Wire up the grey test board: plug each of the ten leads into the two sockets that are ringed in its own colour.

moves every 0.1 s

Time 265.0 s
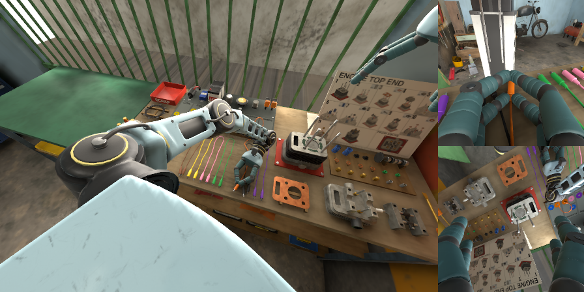C554 R585541318500600500426500567112t519434631i519566631m481566631r481434631e567514249 L517637308446526420417500556000t519504631i519493632m481491631r481508631e493573327 E543554

L499484501502499499500t500491496i500514493m500512495r500489495
L504469509507499495500i500513494m500511495r500490496
L509457519515498490500t500492496m500510496r500491496
L515454530523497486500i500512494
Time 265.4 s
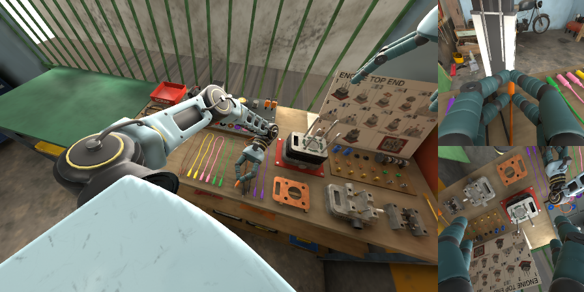C554 R585541318500600500426500567112t519434631i519566631m481566631r481434631e567514249 L518629310448534422417500555000t519504632i519493632m481491631r481509631e489563333 E543554

L518458538528495483500m500509496r500492496
L521464542530495481500i500511495e474450513
L521469544531495480500r500492497e474456509
L522474544532495481500t500493497e475464506
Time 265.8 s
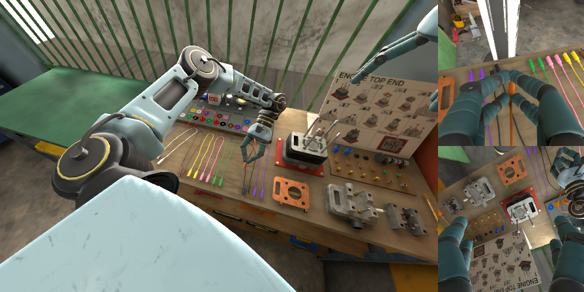C554 R585541318500600500426500567112t519434631i519566631m481566631r481434631e567514249 L525617325463568436414500551000t519504632i519493632m481491631r481509631e480545338 E543554

L522478543533495481500e475470504
L523482543534495482500e479475502
L523486543534495482500
L524490544534495483500
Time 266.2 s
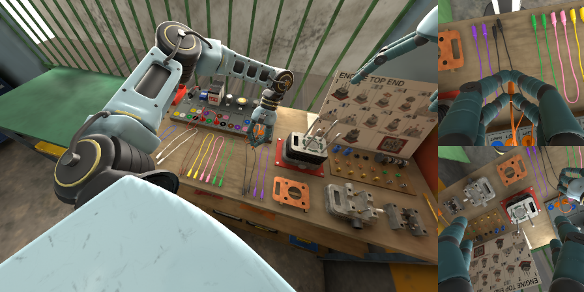C554 R585541318500600500426500567112t519434631i519566631m481566631r481434631e567514249 L533612340483593467411500545000t519504632i519493632m481491631r481509631e472535339 E543554

L524494544534495483500
L524497545535495484500
L524500544535496485500e497495499
L522502539531496487500e499503501
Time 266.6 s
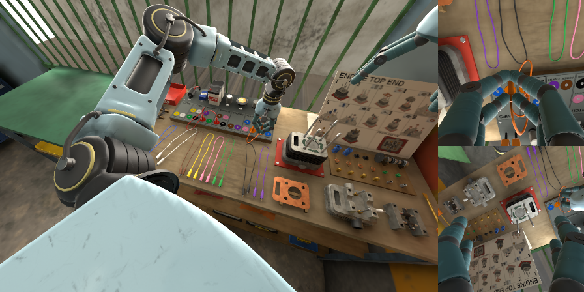C554 R585541318500600500426500567112t519434631i519566631m481566631r481434631e567514249 L540610355500600500409500541000t519504632i519493632m481491631r481509631e470529339 E543554

L518503532526497489500e499510503
L511502520517498493500m500508497
L505502509509499496500
hold
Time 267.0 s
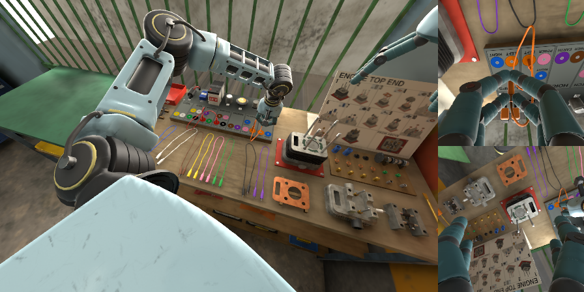C554 R585541318500600500426500567112t519434631i519566631m481566631r481434631e567514248 L546611366511595528407500538000t519504632i519493632m481491631r481509631e469532339 E543554

hold
Lr500492497
hold
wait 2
L499512498503500499500e500509502
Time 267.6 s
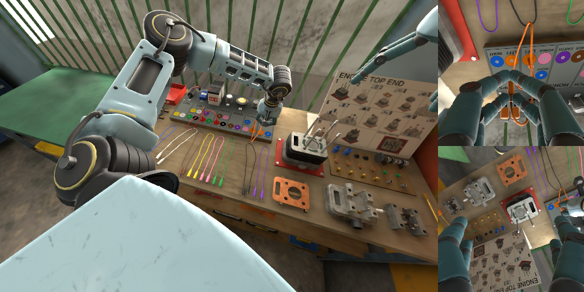C554 R585541318500600500426500567112t519434631i519566631m481566631r481434631e567514248 L546612366512595528407500538000t519504632i519493632m481491631r481509631e469532339 E543554

L498525496507500498500e499518504
L498538493509501497500e492543509
L498536496509500497500e490554509
L499530500e492547506
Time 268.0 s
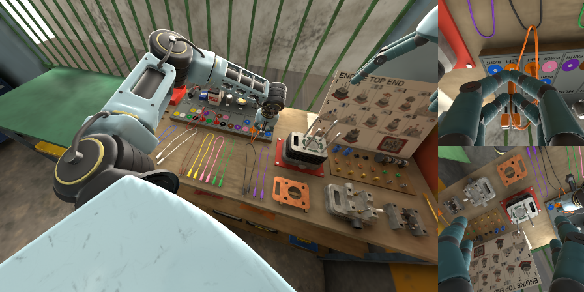C554 R585541318500600500426500567112t519434631i519566631m481566631r481434631e567514249 L546622365514592536408499538000t519504632i519493632m481491631r481509631e467542342 E543554

L499522503
L500516502501500500500
L501511499499500501500
L502506497496500503500
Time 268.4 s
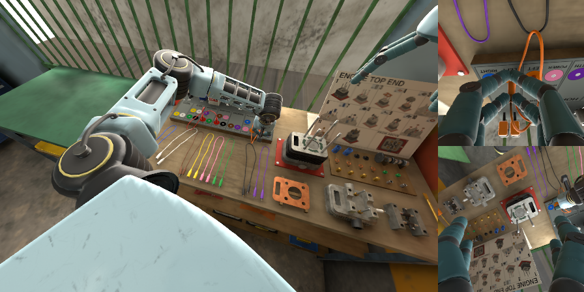C554 R585541318500600500426500567112t519434631i519566631m481566631r481434631e567514249 L546628367514591538407499537000t519504632i519493632m481491631r481509631e467550342 E543554

L500504498490500505500
L497504500485500507500
L497502503482500507500r500493497
L499500503481500508500
